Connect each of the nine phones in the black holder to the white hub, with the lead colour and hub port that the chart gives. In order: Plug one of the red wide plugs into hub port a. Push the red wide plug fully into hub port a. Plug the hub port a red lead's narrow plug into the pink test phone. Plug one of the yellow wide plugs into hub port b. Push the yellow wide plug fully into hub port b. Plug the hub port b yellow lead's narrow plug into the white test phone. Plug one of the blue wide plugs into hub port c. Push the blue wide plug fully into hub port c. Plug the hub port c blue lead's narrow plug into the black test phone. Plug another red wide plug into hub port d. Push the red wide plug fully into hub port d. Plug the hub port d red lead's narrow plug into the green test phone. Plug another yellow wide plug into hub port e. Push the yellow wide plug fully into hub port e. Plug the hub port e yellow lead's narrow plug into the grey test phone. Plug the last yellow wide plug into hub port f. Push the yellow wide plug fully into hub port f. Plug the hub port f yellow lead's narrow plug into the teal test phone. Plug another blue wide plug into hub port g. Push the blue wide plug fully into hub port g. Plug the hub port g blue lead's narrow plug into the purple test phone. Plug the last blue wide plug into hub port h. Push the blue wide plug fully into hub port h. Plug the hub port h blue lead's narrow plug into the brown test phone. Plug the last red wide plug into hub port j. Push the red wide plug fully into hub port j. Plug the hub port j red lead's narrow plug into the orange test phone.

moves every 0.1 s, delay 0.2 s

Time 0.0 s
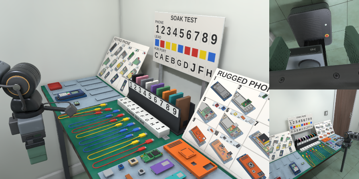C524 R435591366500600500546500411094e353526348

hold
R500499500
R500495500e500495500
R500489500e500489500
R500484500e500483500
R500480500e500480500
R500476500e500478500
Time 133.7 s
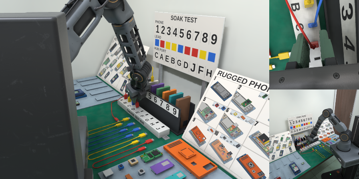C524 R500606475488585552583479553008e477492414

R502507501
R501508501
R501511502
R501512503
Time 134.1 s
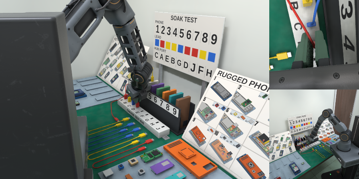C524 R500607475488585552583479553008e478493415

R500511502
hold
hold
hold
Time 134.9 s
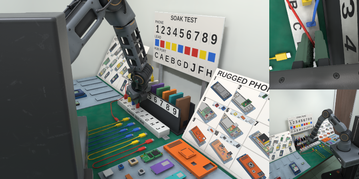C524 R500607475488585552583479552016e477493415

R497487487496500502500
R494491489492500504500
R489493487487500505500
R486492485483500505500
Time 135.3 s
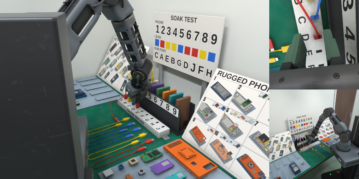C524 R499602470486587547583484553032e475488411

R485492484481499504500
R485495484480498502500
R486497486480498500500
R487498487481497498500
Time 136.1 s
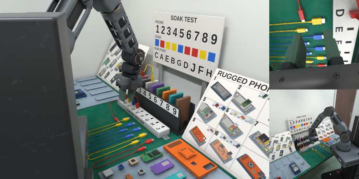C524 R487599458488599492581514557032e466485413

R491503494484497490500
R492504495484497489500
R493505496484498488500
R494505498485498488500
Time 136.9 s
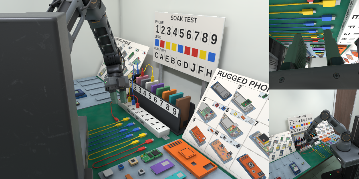C524 R482602455520586453582512556032e457494427

R496507500486500487500
R496507500486500487500
R496507500486500486500
R497508501487500486500
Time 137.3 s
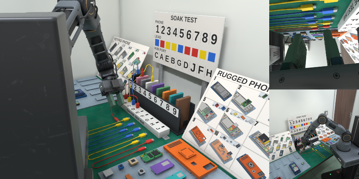C524 R480605455536569437583506555032e453503435

R498507501490501489500
R498505500492501492500
R499502500
hold
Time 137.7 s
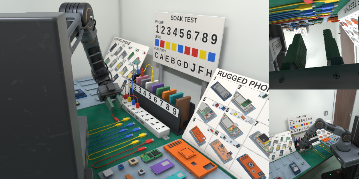C524 R479608455546550427584500554032e450514441

hold
R499517502500498500491
R498532504500497500500
R498531504
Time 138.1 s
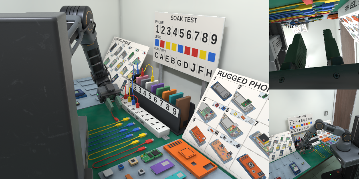C524 R479612456547550427584500555032e449516443

R500519502500499500500
R500511500
R500507500
hold
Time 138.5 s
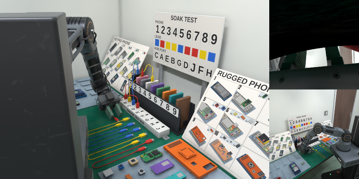C524 R478620456548550428583500556025e449525445

R500503500501500500475
hold
hold
hold
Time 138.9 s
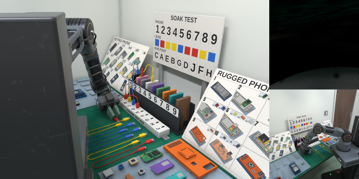C524 R478620456549549428583500556012e449525445

hold
hold
R503482500504499502500
R504461499509500505500
R503449496513500508500
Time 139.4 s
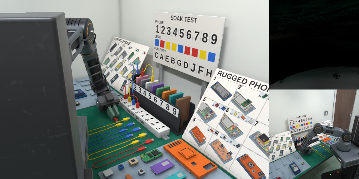C524 R478618456548551429583500556011e449522445

R503451495515500510500
R505454494516501510500
R506456493516501511500
R507458491516500511500
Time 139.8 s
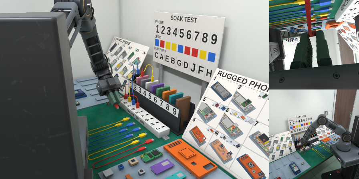C524 R480595454538573444583499556011e451496430

R507460490516500510500
R509463489516501510500
R511465490516501511500
R515469492516500511500
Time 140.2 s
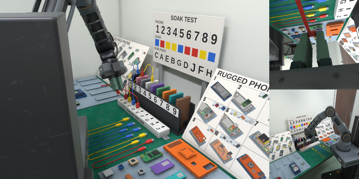C524 R484579450525590463583499555011e452479410

R518472495516500510500
R523476499516501510500
R528480502516501510500
R533485506516500510500
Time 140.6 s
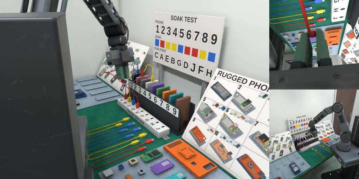C524 R491568448512598483584500555011e453472395

R537489509516500510500
R541494513517500510500
R544498515517500510500
R544500516517500510500
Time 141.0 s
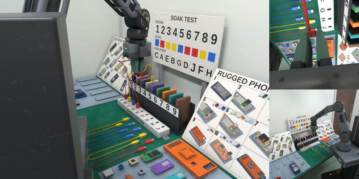C524 R506563452496600506584500554011e459473393

R542502516516500510500
R538505515516500510500
R533509514515500509500
R527521515509501506500
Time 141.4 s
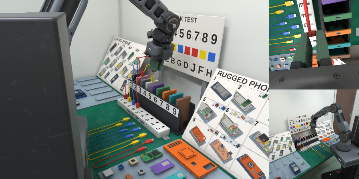C524 R525564460480593531584500554011e473480397

R521532515
R511535511501500500500
R503530505
R499517500
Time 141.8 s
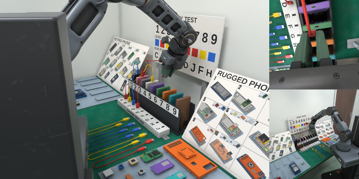C524 R533576465476590537584500554011e484489402

R498507500
hold
hold
hold
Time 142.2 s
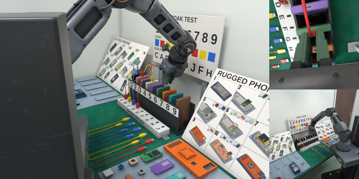C524 R532580465477590537584500554011e486491403

hold
R500503501
R500506501
R500507501
R500506500
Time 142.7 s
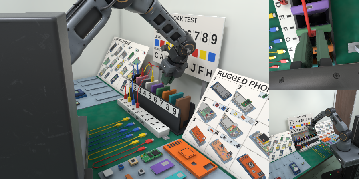C524 R532581465477590537584500554011e486491404

R500506500
R499507499
R498507499
R497508498
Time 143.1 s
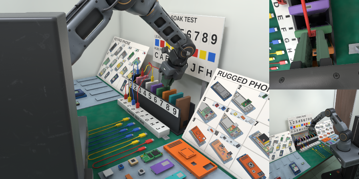C524 R532583465477590538584499554011e487492404

R500510500
R503511502
R502512501
R500514500
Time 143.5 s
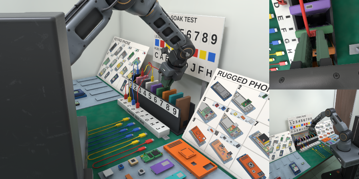C524 R532583465476589538584500554011e487493404

hold
hold
hold
R500503501
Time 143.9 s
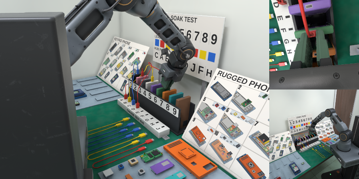C524 R532584465476589539584499554011e487493404

R500497501
R500489501
R500484501
R500489500
R501496500
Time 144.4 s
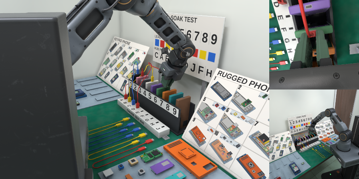C524 R532581465477590537584500554011e486491404

hold
hold
R499506500
R498511500
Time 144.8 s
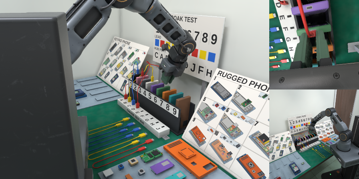C524 R532579465477590537584500554011e485491403

R499511500
R500507500
R500506500
R499507500
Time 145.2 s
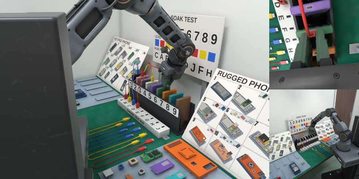C524 R532583465477590537584500554011e486492404

R498508499
R497508499
R499509500
R502510502
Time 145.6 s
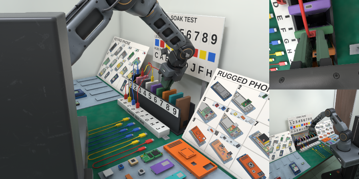C524 R532584465477589538584499554011e487492404

R501510502
R499510501
hold
hold
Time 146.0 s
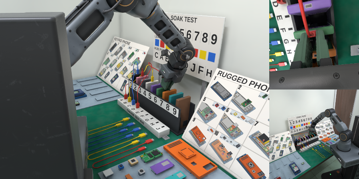C524 R532585465476589538584500554011e487493405

R499505500498500500500
R500502500498500500513
hold
hold
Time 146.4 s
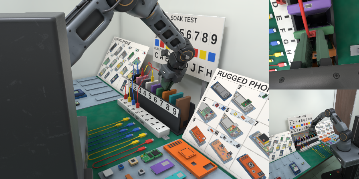C524 R532585465476589538584500554011e487493404

hold
hold
hold
R500497499
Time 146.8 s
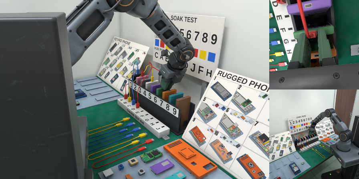C524 R532586465476590537584500554024e487493405

R501488497
R503476495500500500514
R503460492
R501450491
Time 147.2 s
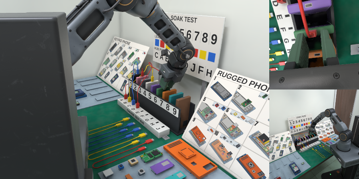C524 R532582464476590537584500554024e486491403

R498448489499499498500
R494453489498498495500
R492463490497495490500
R492472492496493485500
